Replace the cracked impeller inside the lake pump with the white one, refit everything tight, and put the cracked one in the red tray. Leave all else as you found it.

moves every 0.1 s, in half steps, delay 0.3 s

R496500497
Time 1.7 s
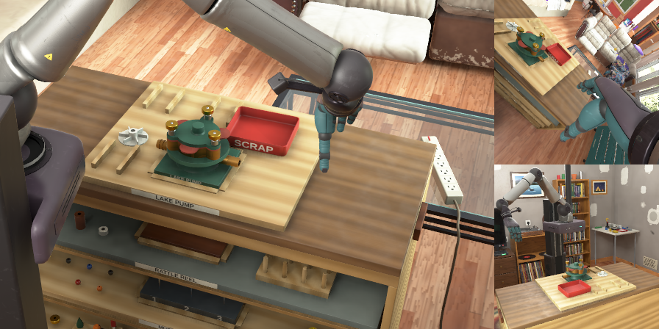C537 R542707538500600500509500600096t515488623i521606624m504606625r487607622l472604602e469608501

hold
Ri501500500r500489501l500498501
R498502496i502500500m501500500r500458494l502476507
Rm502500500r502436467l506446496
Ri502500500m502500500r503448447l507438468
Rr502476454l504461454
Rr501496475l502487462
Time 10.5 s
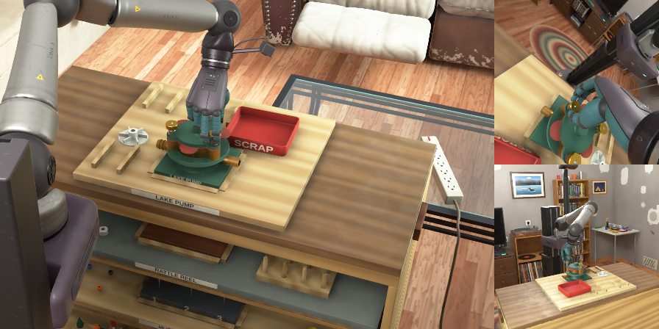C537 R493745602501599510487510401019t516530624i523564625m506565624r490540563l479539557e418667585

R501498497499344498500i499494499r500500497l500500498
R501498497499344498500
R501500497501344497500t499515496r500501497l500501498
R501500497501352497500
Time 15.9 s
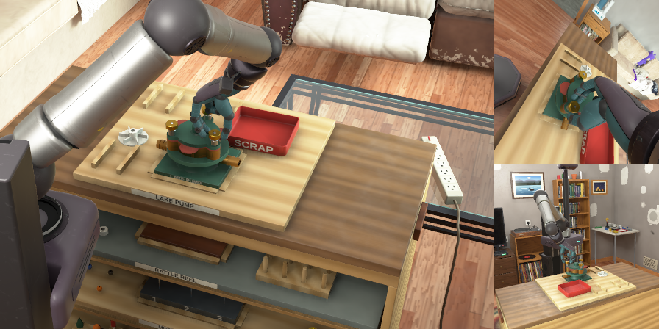C537 R493745602509599494416510554030t515525624i524570626m506570626r490540566l479539560e479645523

R502500495502652499500
R502498495502632499500
R502498495501612497500
R502498495501596497500e397482603
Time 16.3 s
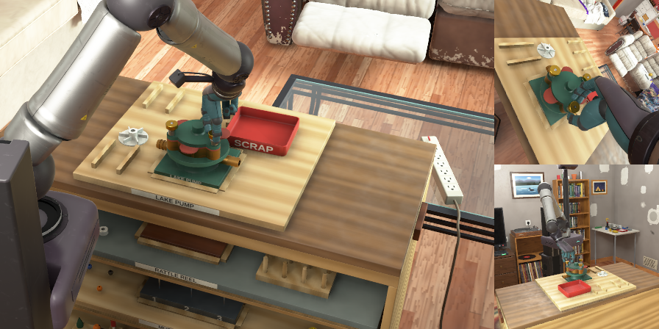C537 R493745602501599489489511599030t515525624i524570626m506570626r490540566l479539560e466633519

R501498497501588497500
R501498497501582497500e392506611
R501498497501580497500
R501498497501580497500e386530612
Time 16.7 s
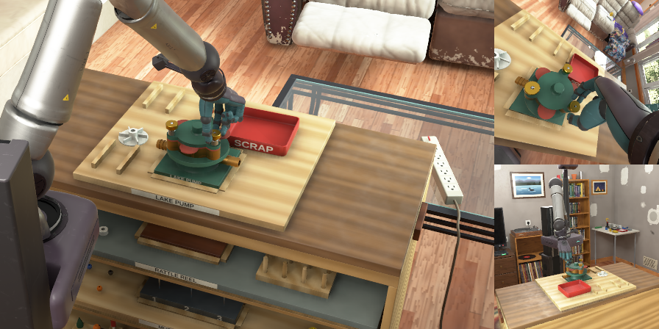C537 R492746602495599490551511586030t515525624i524570626m506570626r490540566l479539560e448626529

R502498495499586498500
R503498496499598498500
R503496496498608496500e374580629
R501496497498624496500
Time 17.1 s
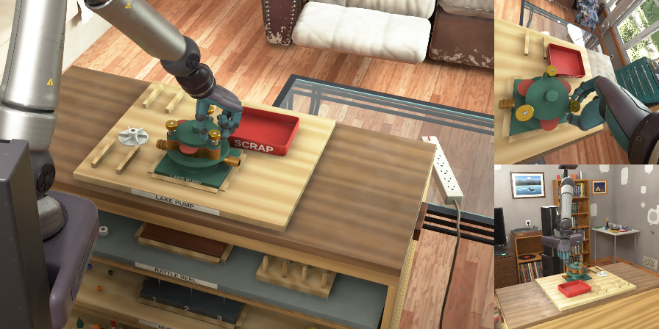C537 R492746602491599495583511554030t515525624i524570626m506570626r490540566l479539560e431625542

R498496496498638496500
R498498496498650496500
R496500497497654499500
R496502497497656499500
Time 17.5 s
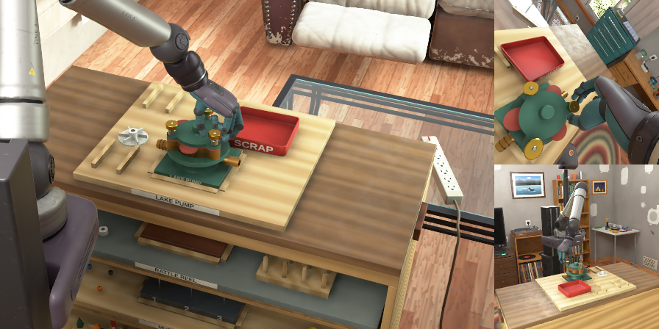C537 R493745601489599501599511495030t515525624i524570626m506570626r490540566l479539560e412634558

R496502496498656501500
R496502493498658501500
R495502494499658503500t500502500i500496500m500496500
R496502496499658503500t500504500i500494500m500495500
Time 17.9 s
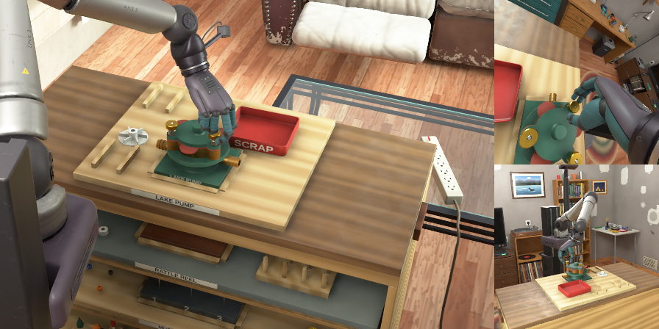C537 R493745602495600508561510421030t515525624i524570626m506570626r490540566l479539560e404650574

R496502497500654504500m500494500
R498502496500616504500t500504501i500496500
Rt500503500i500499499m500500499
R498502496499488503500t501504499i499496499m500497499l500500499
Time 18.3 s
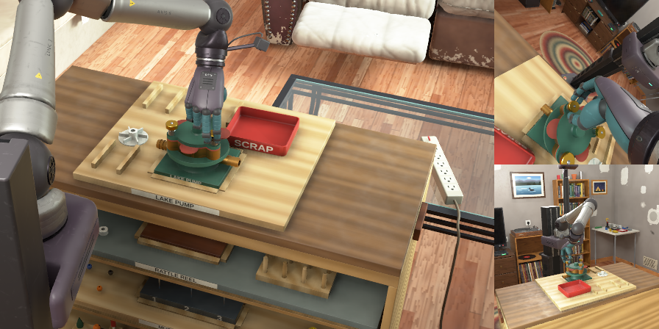C537 R493745602504599510477510403024t515527624i524566626m506566626r490540566l479539560e416662583

R498502496501422502500t502510496i499494498m500494497r500500497l500500497
R498500496501374502500t502511497i499493499m500493498l501500497
R501500497500352500500t501512497i499492498m500494498r500500497
R501500497500346500500t500514496i499491497m500494498r500500497l501501497
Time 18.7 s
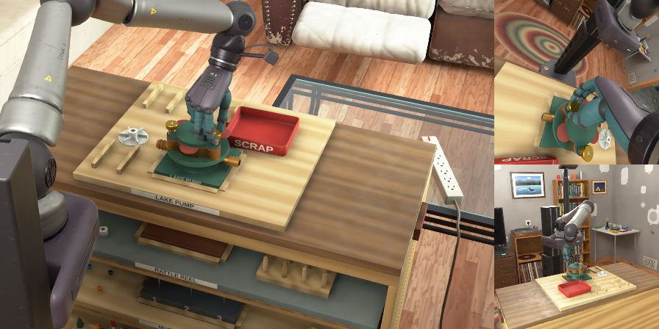C537 R493745602505600508444510418022t515528625i524565625m506565625r490540566l479539560e425665584

R502500499499344498500t500516496m500494498r500500497
R502500499499344498500t500516495i498490497r500500497e435448459
R502498499499342498500m500494498r500500497l500500498
R502500499500342500500l500500498
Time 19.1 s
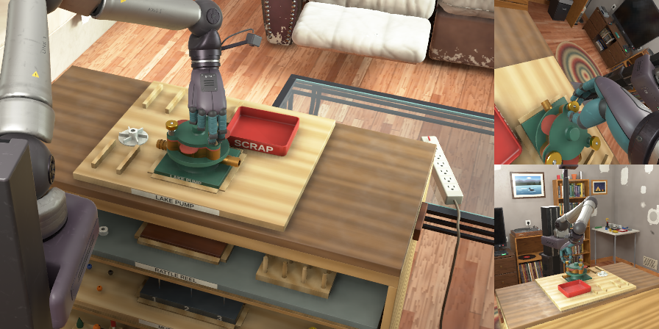C537 R493745602497599510525510404020t516529624i524564625m506563625r490540562l479540556e413659581

R500500500500344500500
R500500500502352499500m499493497r499501498l500501498
R500500500502360499500
R498500501502374499500
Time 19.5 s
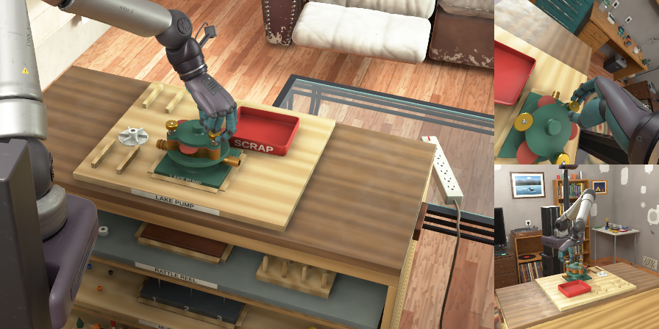C537 R493745602490599503590510458019t516529624i524564625m506563625r491540559l479540553e404646570

R498500501502390499500m500494498r500501499l500501499
R497498499504404498500e619472430
R497498499504412498500
R499500498503416501500r500502499e618498437
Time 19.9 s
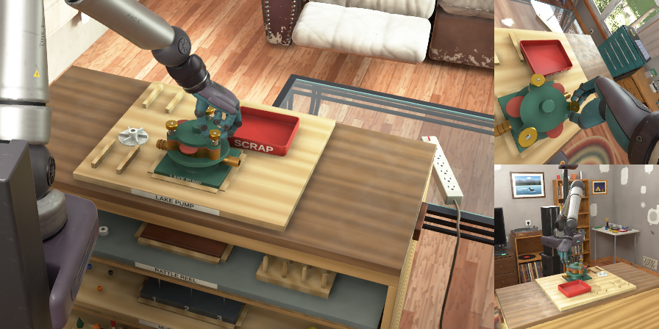C537 R493745602490599495594511533019t515529624i524564625m505563625r490541557l479541551e417630554

R499500498503416501500
R499500498501416502500t501513496i499492498m500495498e616520440
R498498496503414501500
R496498497503400501500t501512497i499493499m500496499
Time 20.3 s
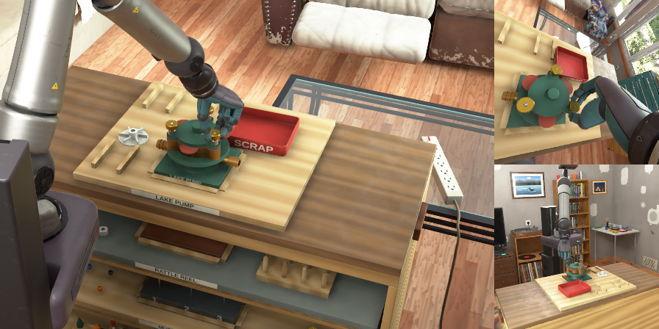C537 R493745602494599492567510574019t515529624i524564625m506563625r490542556l478542551e436625538

R496498497503384501500t502513496i499493498
R496498497503366501500t502512497i499494498
R496498497503354501500t502514497i499493498
R498498496503348501500t502513497e609594517
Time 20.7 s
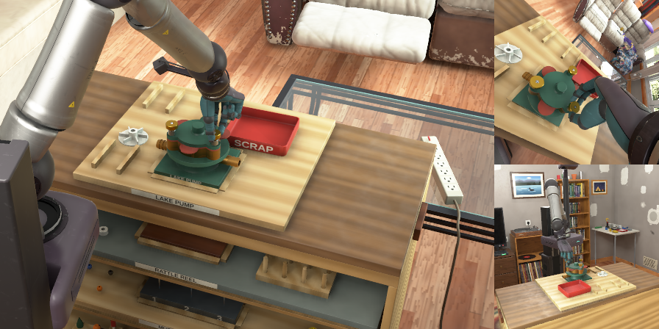C537 R492745602498599489522511597020t514528624i524563626m506563625r490543556l478542551e454627524

R497498495503346501500t501516495
R497498495501346502500t501517495i499492498m500496498
R497498495500344500500t500518494m500495498
R497498495500344500500t500517495i499491497
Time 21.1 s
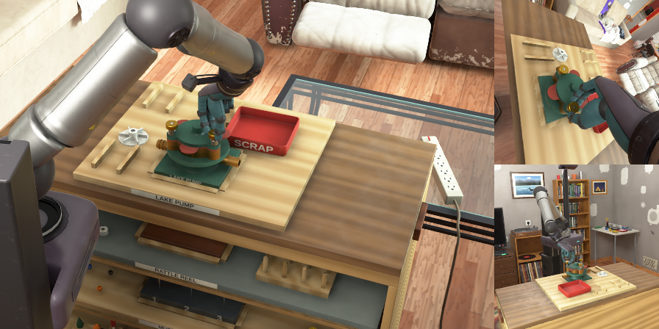C537 R492745602506599492444510583020t515528624i524563626m506562625r490543556l478542551e473638516

R499498494499344498500
R499498494499346498500
R500498496499346498500t500515495
R498498496497370499500t500507498i499496499m500497499
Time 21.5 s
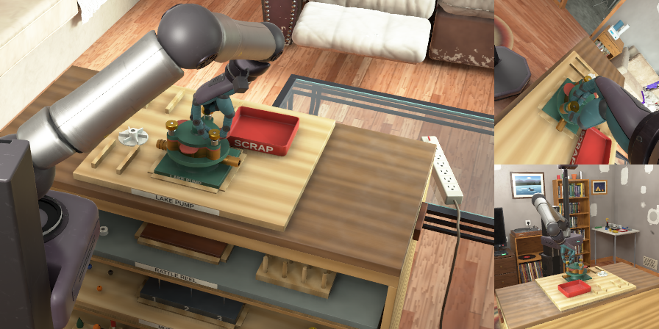C537 R493745602509600500401509510019t515529624i524564626m506563625r490543556l478542551e483651523

R498498496497410499500t501500500i500501500m500499500
R498498496497450499500t501497500i500502500m500502500
Rt500496500i500504500m500504500
Rt500496500i500504500m500505500
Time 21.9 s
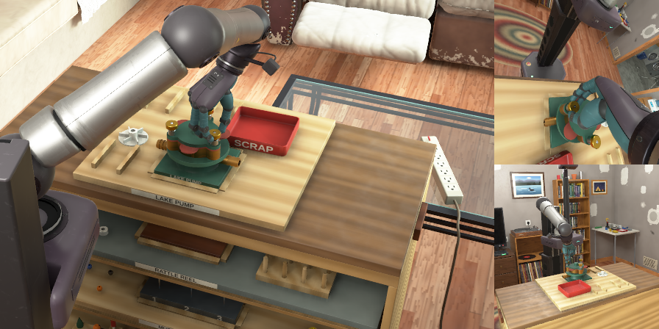C537 R493745602506600507424509435020t515529624i524564626m506563626r490543556l478542551e484657535

Rt500498500m500503500
Rt500499500m500503500r500499504l500499503
hold
R498502496502512499500m501501500r500498507l501498506
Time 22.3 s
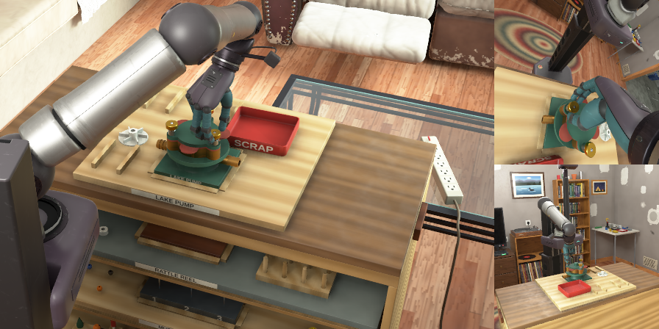C537 R493744602505600507435509425029t516525624i524569626m506568626r490543556l478542551e483658538

R496502497502554499500l500499504
R496500497502602499500r500500503l500500503
R497500499500636500500r500500502l500500502
R497500499500652500500r500500502
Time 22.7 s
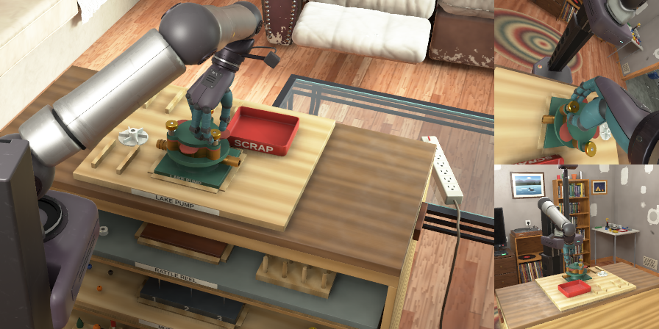C537 R493745602506600507433509427030t516524624i524570626m506569626r490541561l479540555e483658538

R498500501500656500500
R497498499501658502500r500500502l500500501
R498498501503658501500r500499501
R499498498503658501500
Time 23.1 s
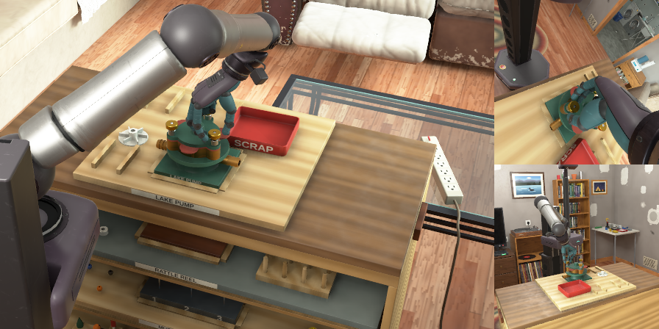C537 R493745602510599501401510490030t516524624i524570626m507569626r490541564l478540558e484655531

R499500498502658499500l501499501
R501500497502658499500
R501500497502658499500
R503500496502654499500
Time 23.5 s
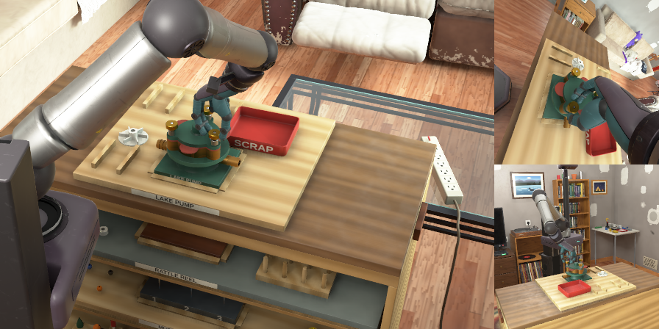C537 R492745602507599493430510571030t516524624i524570626m507569626r490540566l478540559e478644519

R502500495502632499500
R502498495503610496500e393466595
R502496495503592496500
R502498495501586497500e395492608
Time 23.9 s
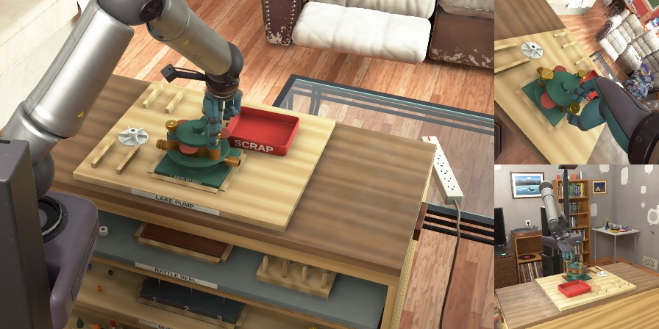C537 R492745602499599489509511599030t516524624i524570626m507569626r490540566l479539560e463631519

R500498496502582499500
R501498497501580497500e388514616
R501498497499580498500
R503498496499586498500e388538616
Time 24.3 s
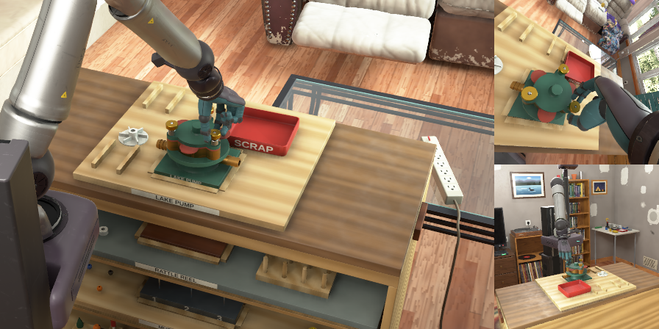C537 R493745602494599491559511580030t516524624i524570626m507569626r490540566l479539560e446625530

R503498496499596498500
R502498495498606496500
R500498496498622496500
R500498496496638497500
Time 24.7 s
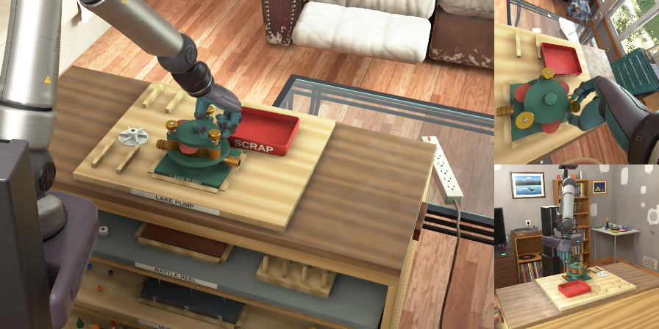C537 R492745602490599496589511544030t516524624i524570626m507569626r490540566l479539560e428626544

R498498496496648497500
R498500496497654499500e480618613
R496500496497656499500
R495502494498658501500
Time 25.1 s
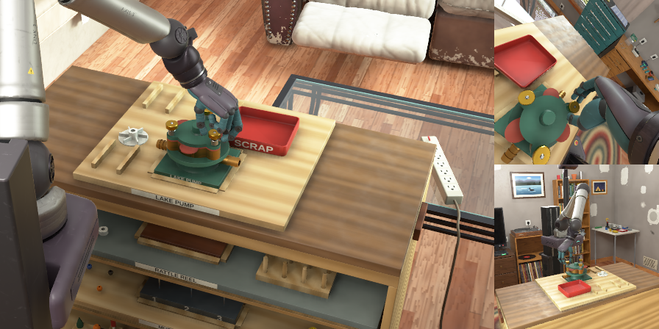C537 R493745602490599503597511477030t516524624i524570626m507569626r490540566l479539560e410636561

R495502494498658501500
R496504496499656503500t499501501i499496500m500497500
R496502496497656504500t499504501i499493500m500494500
R496502496497654504500t500504500
